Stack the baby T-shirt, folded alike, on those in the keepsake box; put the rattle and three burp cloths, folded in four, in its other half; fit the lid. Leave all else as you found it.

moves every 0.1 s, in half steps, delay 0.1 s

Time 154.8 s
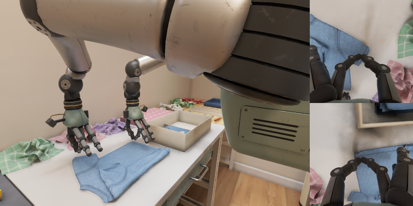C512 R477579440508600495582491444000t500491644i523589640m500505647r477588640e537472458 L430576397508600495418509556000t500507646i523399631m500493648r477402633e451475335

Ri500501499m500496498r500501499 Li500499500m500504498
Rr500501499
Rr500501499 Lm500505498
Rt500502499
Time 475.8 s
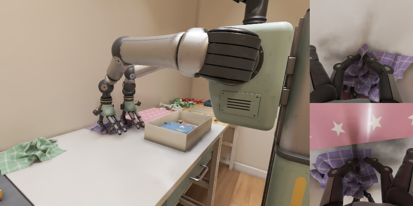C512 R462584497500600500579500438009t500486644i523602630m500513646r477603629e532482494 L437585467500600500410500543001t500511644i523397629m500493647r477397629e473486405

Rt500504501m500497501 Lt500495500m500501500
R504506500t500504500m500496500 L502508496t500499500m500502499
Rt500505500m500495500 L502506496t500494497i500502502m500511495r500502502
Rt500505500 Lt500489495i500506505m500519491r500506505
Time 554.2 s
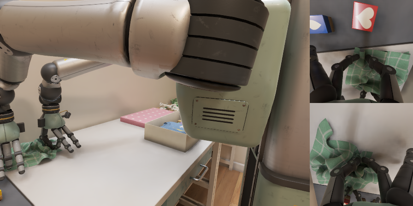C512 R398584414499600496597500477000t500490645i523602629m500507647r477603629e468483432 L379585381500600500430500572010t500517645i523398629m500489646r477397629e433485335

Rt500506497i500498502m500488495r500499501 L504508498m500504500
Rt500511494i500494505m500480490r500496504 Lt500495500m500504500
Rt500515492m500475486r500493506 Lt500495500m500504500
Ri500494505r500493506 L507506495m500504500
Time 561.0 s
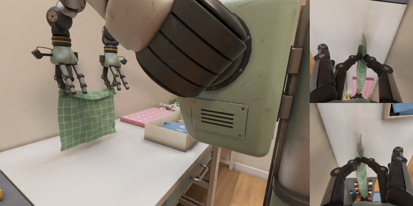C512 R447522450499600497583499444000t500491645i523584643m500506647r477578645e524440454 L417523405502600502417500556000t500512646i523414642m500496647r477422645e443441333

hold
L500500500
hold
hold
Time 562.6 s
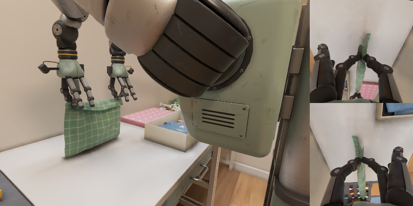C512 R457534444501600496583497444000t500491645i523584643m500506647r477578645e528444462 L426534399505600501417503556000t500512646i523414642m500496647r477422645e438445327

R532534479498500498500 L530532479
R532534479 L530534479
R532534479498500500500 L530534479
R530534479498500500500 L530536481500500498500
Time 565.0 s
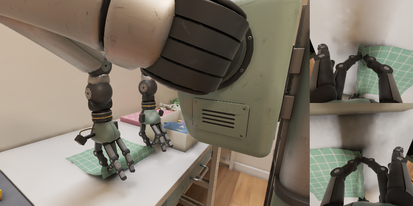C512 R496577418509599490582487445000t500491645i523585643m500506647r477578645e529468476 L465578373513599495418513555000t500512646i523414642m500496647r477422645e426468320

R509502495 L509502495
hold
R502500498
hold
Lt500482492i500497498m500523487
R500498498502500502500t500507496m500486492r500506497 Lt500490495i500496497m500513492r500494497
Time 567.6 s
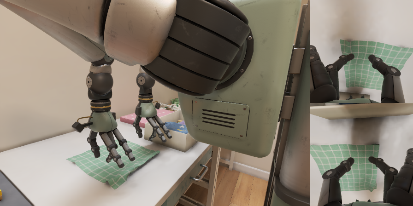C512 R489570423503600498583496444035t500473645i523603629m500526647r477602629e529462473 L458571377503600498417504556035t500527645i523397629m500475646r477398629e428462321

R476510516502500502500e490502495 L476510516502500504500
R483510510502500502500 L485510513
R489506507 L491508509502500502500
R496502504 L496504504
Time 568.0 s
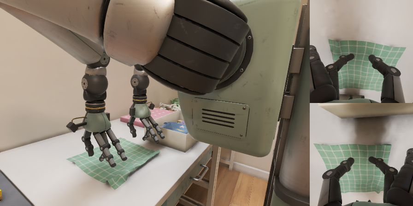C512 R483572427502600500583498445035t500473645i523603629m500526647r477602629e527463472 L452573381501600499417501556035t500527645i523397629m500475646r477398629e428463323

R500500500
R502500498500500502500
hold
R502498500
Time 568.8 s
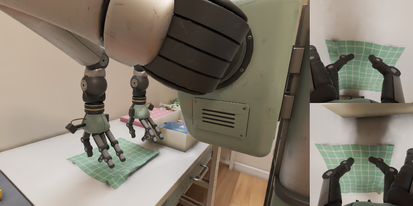C512 R483574428501600500583499444035t500473645i523603629m500526647r477602629e527463473 L451574382500600499417500556035t500527645i523397629m500475646r477398629e428464324

R506518503500506500500 L496516496
R506522503 L496522496500502500500
R504526500500504502500 L496526498
R502524500500504502500 L498524498500502502500
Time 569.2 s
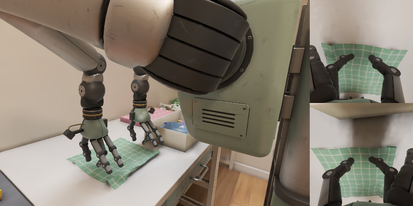C512 R483578428501600500581499442035t500473645i523603629m500526647r477602629e527466474 L450579381500600500418500557035t500527645i523397629m500475646r477398629e427467323

R500520500500504500500 L498520498502504502500
R502516498 L500514500
R502510496 L500510500
L502504500500500500500
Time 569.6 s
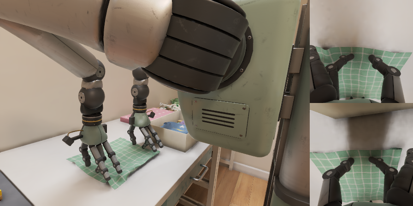C512 R483583428501600499580499440035t500473645i523603629m500526647r477602629e525470474 L450583381499600501419499559035t500527645i523397629m500475646r477398629e426470324

R502500500
hold
hold
hold
R500500498 L500502498
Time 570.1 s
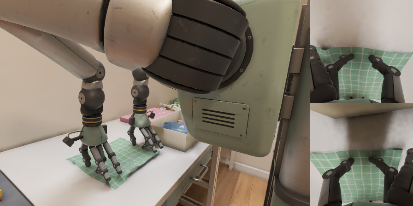C512 R483583428501600499580499440035t500473645i523603629m500526647r477602629e525470474 L450583381499600500419499559035t500527645i523397629m500475646r477398629e426470325

R502502498 L502504498
R502504498 L502504498
R502504500 L502504500
R500504500 L502504500
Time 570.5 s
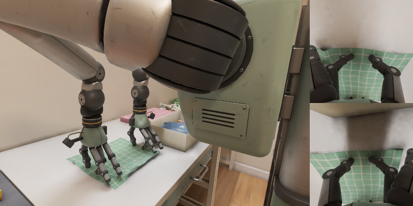C512 R483584428501600499580499440035t500473645i523603629m500526647r477602629e525471474 L450584381499600500419499559035t500527645i523397629m500475646r477398629e426471325

R502506500 L502504498
L500506498m500500501
R502504500
L500504498
Lm500499501
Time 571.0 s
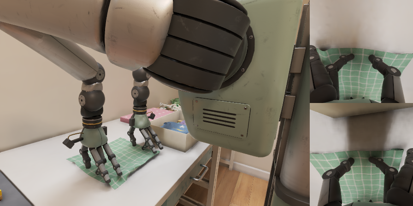C512 R483584428500600500580500440035t500473645i523603629m500526646r477602629e525471474 L450585381500600500419499559035t500527645i523397629m500475646r477398629e426471325

Lm500499502
hold
Rm500499500 Lt500500501
hold
Rt500501500m500498500 Lt500499500m500501501
Rt500504500m500495500 Lt500495500m500505500
L500504500
Rt500504500m500496500 Lt500495500m500505500
Rt500504500m500496500 Lt500495500m500504500
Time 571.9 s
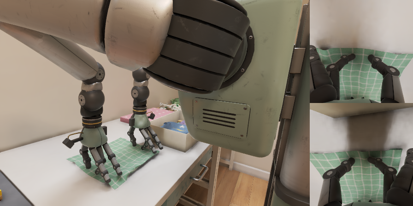C512 R483584429500600500580500440029t500475645i523603629m500522646r477602629e525471474 L450584381500600500419500559029t500525645i523397629m500479646r477398629e426471325

Rt500504500m500496500 Lt500495500m500504501
Rt500504500m500496500 Lt500494500m500504501
Rt500504501m500496501 Lt500494500m500504501
Rm500496501 Lt500494500m500505500
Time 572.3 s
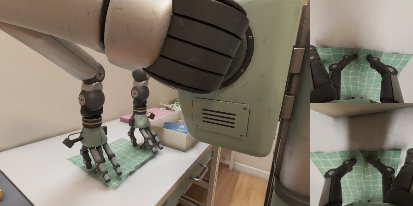C512 R483584429500600500580500440021t500479644i523603629m500518646r477602629e525471474 L450584382499600501419499559019t500521645i523397629m500484646r477398629e426471325

R502504498t500504500m500496500 Lt500494500m500505500
Rt500505500m500495500 Lt500494500m500505500
Rm500495500 Lt500494499m500504500
Rt500504500m500496500 Lt500494499m500504500
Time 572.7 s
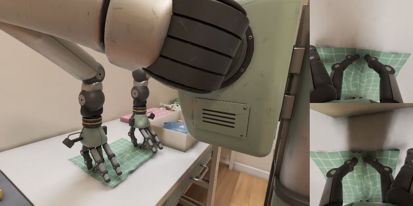C512 R483584428500600500580500440012t500483645i523603629m500513646r477602629e525471474 L449584382499600501419499559008t500515645i523397629m500490646r477398629e426471325

Rt500504500m500496500 Lt500494500m500504500
Rm500496500 Lm500504500
Rt500504500m500496500 Lt500495500m500505500
Rm500495500 L502506496t500493499
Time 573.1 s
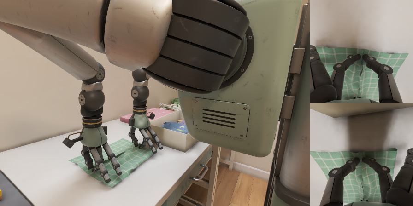C512 R483584428500600500580500440004t500487645i523603629m500508647r477602629e525471474 L449584382499600501419499559002t500512646i523397629m500492647r477398629e426471325

Rt500499500m500499500 Lt500494497m500507497
Rt500506498i500498502m500490496r500498502 L502506496t500488494i500503503m500516492r500505504
R502504500t500512495i500495504m500482491r500495504 Lt500483491i500506505m500524487r500506505
Rt500516493i500494505m500477487r500494505 L502504496t500482492i500506505m500524487r500506505
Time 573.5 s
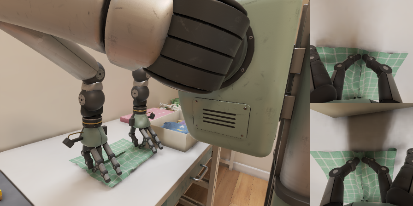C512 R483584428500600500580499440003t500487645i523602629m500508647r477602629e525471474 L450584382499600501419499559000t500511646i523398630m500493647r477399630e426471325

Ri500494505m500478488r500494505 Lt500483492i500506505r500506505
Ri500494505r500494505 Li500506505r500506505
Ri500493505r500493505 Li500506505r500507505
R502504500i500493504r500493504 Li500506504r500507504
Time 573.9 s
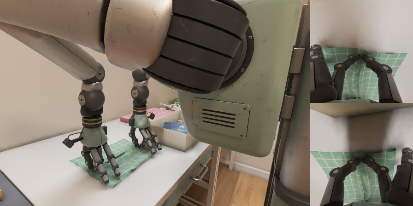C512 R483584428501600499580499440000t500489644i523595635m500506646r477595635e525471474 L450584381499600501419499559000t500510645i523405636m500493647r477406636e426471325

Ri500493504r500493504 L502504498r500504503
Ri500493504r500493504 Li500503502r500505503
Ri500493504r500493504 Li500504502r500505503
Ri500493504r500493504 L502506498i500504502r500501501
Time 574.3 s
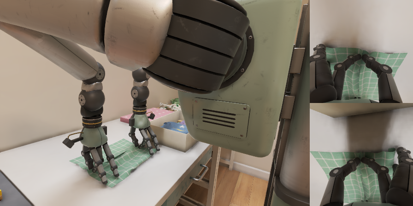C512 R483584428500600500580499440000t500489644i523587640m500506646r477587640e525471474 L450584381499600501419499559000t500510645i523411640m500493647r477412641e426471325

Ri500494503r500493503 Lr500501501
Ri500495502 L502504498i500504502r500501500
R502506500 Li500504502r500497498
Li500504502
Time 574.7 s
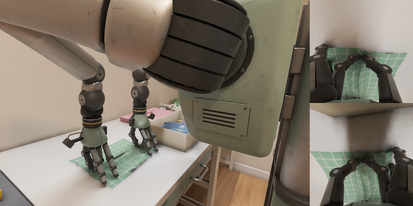C512 R483584428500600500580499440000t500489644i523578645m500506646r477578645e525471474 L450584381499600501419499559000t500510645i523417643m500493647r477416643e426471325

R502504500t500513494 Li500503501
Li500503501
Li500503501
hold
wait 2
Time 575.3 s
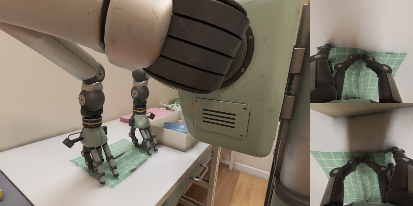C512 R483584428501600500580499440000t500489644i523577645m500506646r477577645e525471474 L450584381499600501419499559000t500510645i523422645m500493647r477413641e426471325

hold
Lr500498499
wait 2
R502496500 L502498498
R502486500 L502488498500500498500
R502472498500498502500 L500472498
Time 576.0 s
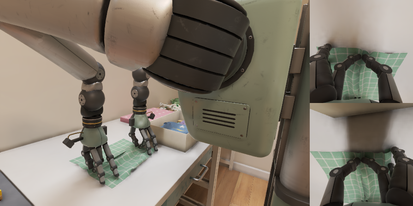C512 R483584428501600499580499440000t500489644i523577645m500506646r477577645e525471474 L450584381499600501419499559000t500510645i523422645m500493647r477411640e426471325

R502458496 L500460498500500498500
R502446496500500502500 L502448498
R502440496500502502500 L500440498500502500500
R503436494498504502500 L496434498500506500500
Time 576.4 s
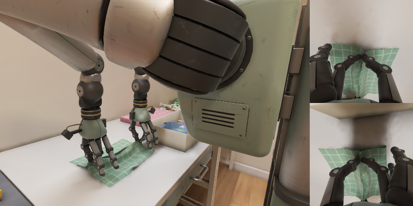C512 R483575428499600499580500440000t500489644i523577645m500506646r477577645e528466474 L450576381501600501419500559000t500509645i523422645m500493647r477411640e426467321

R501434490498506502500 L492432499500508498500
R501438486500508500500e515462491 L488438499500508498500e514462481
R500446484500510500500e509466489 L484444498500510500500
R500456482500514500500e505476490 L482456500500514500500
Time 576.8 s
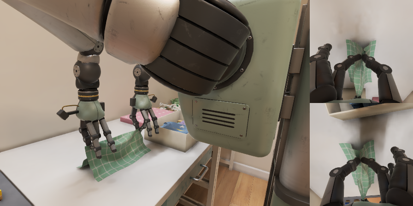C512 R483561426498600498577500437000t500489644i523577645m500506646r477577645e533458474 L448562381502600501422501563000t500509645i523422645m500493647r477411640e429458316

R502466478500518500500e499484492 L482466502500518500500
R503474472500522500500e493486489 L478472502500522500500
R503478466500526500500e487488487 L474476503500526500500
R506480460500528500500e483490484 L470478503500528500500
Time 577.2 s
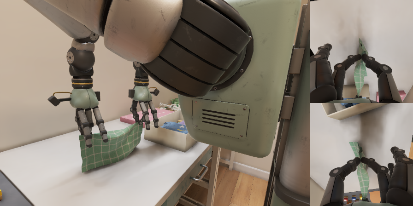C512 R483553422497600498568500427000t500489644i523577645m500506646r477577645e533453471 L443554382502600501432500573000t500509645i523422645m500493647r477411640e431453313

R506480456500528500500e480490480 L468480503500528500500
R506484454500526500500e478490478 L470484503500526500500
R504486454500526500500 L469486505500526502500
R500490454500528502500 L471490505500528502500
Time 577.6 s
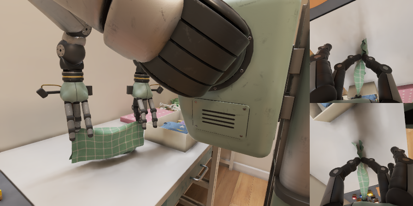C512 R484549412497600499551500414000t500489644i523577645m500506646r477577645e529450467 L436550383502600501449501586000t500509645i523422645m500493647r477411640e432451312

R496496455500528502500 L474494503500528500500
R494498457498528500500 L478496504500526500500
R492498455498528500500 L477498506500526500500
R494500455500526500500 L477500508500528500500
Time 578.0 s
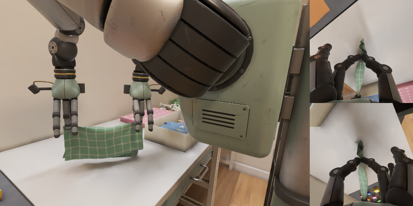C512 R483548402497600499532500405000t500489644i523577645m500506646r477577645e522450461 L429548384502600500468501595000t500509645i523422645m500493647r477411640e433450314

R492500453500526502500 L479498508502528500500
R490500455500528502500 L483498510502528500500
R490500455500528500500 L483498510500526502500
R490500455500526500500e472498461 L487498511500526502500
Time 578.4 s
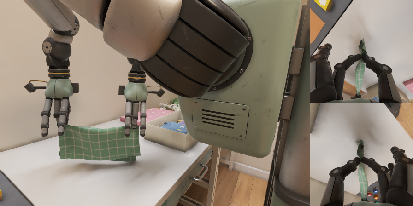C512 R481548392497600500511500401000t500489644i523577645m500506646r477577645e515450453 L424548386502600500489500599000t500509645i523422645m500493647r477411640e433449316

R490500457500526502500 L489498511500528500500
R490498459500526502500 L493498509500528500500
R490498459500528502500 L497500508500526500500
R490500459500528502500 L501500510500526500500
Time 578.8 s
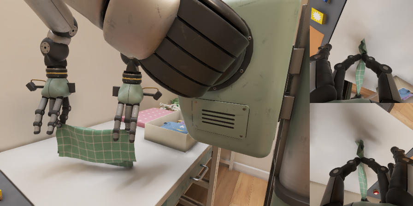C512 R478548382497600501491500400000t500489644i523577645m500506646r477577645e509450445 L421549388502600499510501600000t500509645i523422645m500493647r477411640e434449320

R488502461500526500500 L503500512502528500500e495512514
R486502462500526500500e484494458 L503500512502528500500e495514514
R485504464500528502500e490484455 L503502512500526500500
R483504464500528502500e488494459 L503504514500526500500
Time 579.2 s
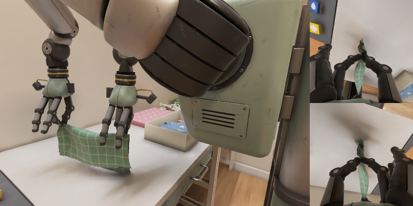C512 R474548373497600502470501405000t500489644i523577645m500506646r477577645e504450436 L421549390502600499531500595000t500509645i523422645m500493647r477411640e434450322

R483502466498526502500e483508464 L504504517500528500500
R485504470498524502500e485512472 L505504515500524500500
R486504475500520502500 L505502513500520500500
R492502481500514500500 L505500509500516500500
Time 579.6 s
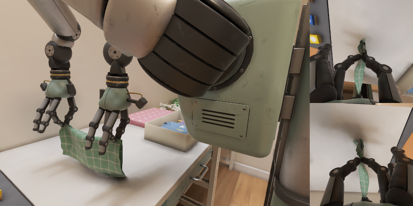C512 R470549366497600502451500413000t500489644i523577645m500506646r477577645e501450427 L421550394502600499549500587000t500509645i523422645m500493647r477411640e435449326

R495500487500510500500 L503500506500510502500
hold
L504498502500502500500
hold
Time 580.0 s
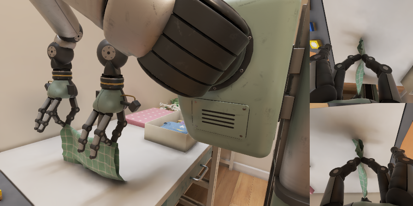C512 R468550363497600502444501417000t500489644i523577645m500506646r477577645e499452424 L421551395501600498556500583000t500509645i523422645m500493647r477411640e435449328

hold
hold
hold
L504498500
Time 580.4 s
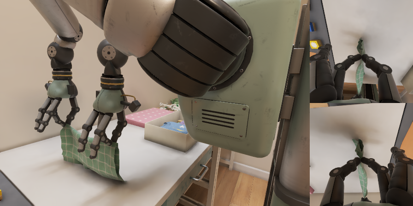C512 R468550363497600502444500417000t500489644i523577645m500506646r477577645e499452424 L421550395502600499556500583000t500509645i523422645m500493647r477411640e435449328

hold
hold
hold
hold
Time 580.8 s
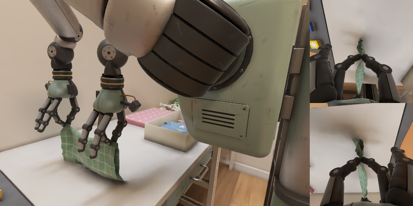C512 R468550363497600502444500417000t500489644i523577645m500506646r477577645e499451424 L421550395502600499556500583000t500509645i523422645m500493647r477411640e435449328

hold
hold
hold
hold
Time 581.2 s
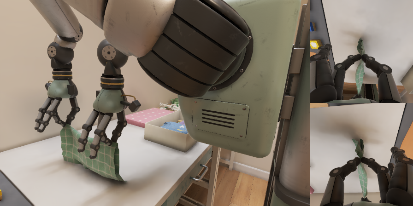C512 R468550363497600502444500417000t500489644i523577645m500506646r477577645e499451424 L421550395502600499556500583000t500509645i523422645m500493647r477411640e435449328

hold
hold
R506502505 L506502505
R509508509498500502500 L507506509
R513512513 L511512515498500502500
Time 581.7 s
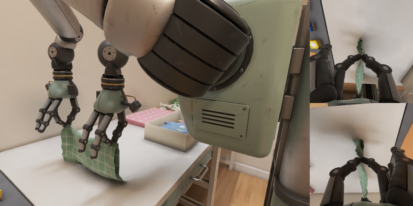C512 R469550364497600502444500417000t500489644i523577645m500506646r477577645e499452424 L422551396502600499556500583000t500509645i523422645m500493647r477411640e435449328

R516516518496502502500 L514514519498500504500
R520518522494502503500 L518516524498500504500
R522516526496500504500 L519516528496500504500
R523512530496500502500 L523512530496500504500
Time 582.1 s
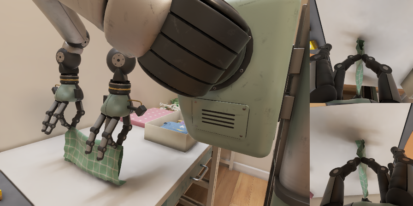C512 R472554368495600499444496418000t500489644i523577645m500506646r477577645e500454431 L424555400500600496556503583000t500509645i523422645m500493647r477411640e436451333

R525510531496500502500 L525510531
R523510530 L523510530498500502500
R523512530498500502500 L523512530496500504500
R521516528496500504500 L521514528
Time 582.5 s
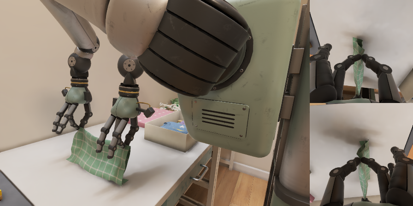C512 R477557375494600497444494418000t500489644i523577645m500506646r477577645e503456439 L429557407498600494556506583000t500509645i523422645m500493647r477411640e439453342

R520518526496500504500e515510536 L520518526498500504500
R520522524496500502500 L518522524496500504500
R520524522496500502500 L518524522496500504500
R518526524496500502500 L518528522496500502500
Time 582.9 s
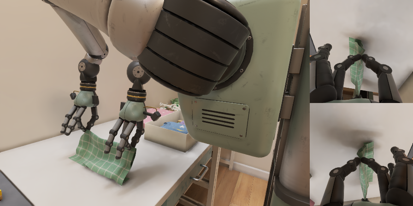C512 R481562380491599493444490418000t500489644i523577645m500506646r477577645e506459447 L433562413496599491556510582000t500509645i523422645m500493647r477411640e442456351

R516528522496498504500 L518528522496500502500
R518530522496500504500 L518530522498500504500
R518528522496500504500 L518528522498500504500
R518528520 L518528522496500504500
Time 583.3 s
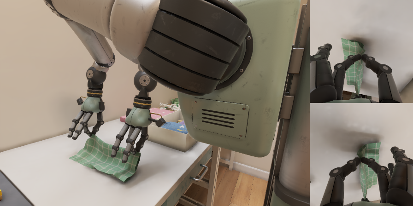C512 R484569386489599490444486418000t500489644i523577645m500506646r477577645e508464455 L436569418494599488555514582000t500509645i523422645m500493647r477411640e445461359

R516526520496500502500 L518528522496500504500
R516526522496500504500 L516526522498500504500
R518528522496500504500 L516526522498500504500
R518526520496500504500e525522533 L516526522496500504500e521544536
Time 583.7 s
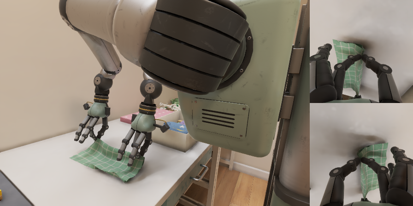C512 R487575391487598487445482418000t500489644i523577645m500506646r477577645e512470462 L439575423491598485555518582000t500509645i523422645m500493647r477411640e450467367

R518524522496500504500e527520533 L518526522496500504500
R514518521496500502500 L518520520496500502500
R514514517496500502500 L514512517498502502500
R513510511 L513508513
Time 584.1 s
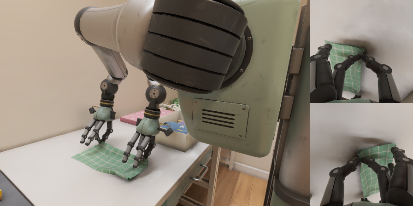C512 R491580396485598484445478419000t500489644i523577645m500506646r477577645e517474469 L443581428490598481555521581000t500509645i523422645m500493647r477411640e456474374

R509504509 L509504509500500502500
hold
R500500498
L500500498500500500500
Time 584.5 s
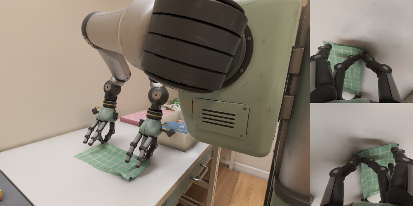C512 R492581398485597483445478419000t500489644i523577645m500506646r477577645e520476472 L444582430489597481555522581000t500509645i523422645m500493647r477411640e459476377

L500500498
hold
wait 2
L499498494
R498498496
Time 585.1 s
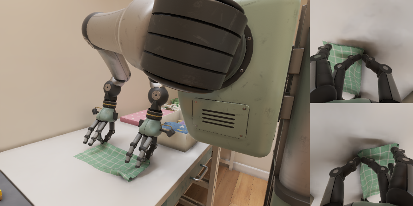C512 R492581398485597483445478419000t500489644i523577645m500506646r477577645e520476472 L444582430489597481555522581000t500509645i523422645m500493647r477411640e459476378

hold
hold
hold
R502500500t500511495i500503499m500482490r500503499 L502498498t500486493i500498499m500521489r500499499
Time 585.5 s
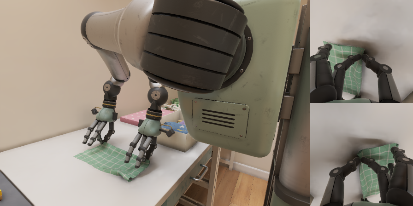C512 R492581397485597483446478419000t500489644i523577645m500506646r477577645e520476471 L444582430489597481555522581000t500509645i523422645m500493647r477411640e459476377

R504500502t500502498i500510495m500494496r500510495 L504498500t500497497i500489494m500508495r500494496
R506498505502500500500t500493500i500518490m500509499r500518490 L506498505502500498500t500508499i500482490m500492499r500493495
R507498507502500498500t500489501i500517489m500514501r500517489 L507498507t500512500i500483489m500487500r500492494
R507498507502500498500t500488502i500513491m500515502r500513491 L508498505502500498500t500513501i500487491m500485501r500494495
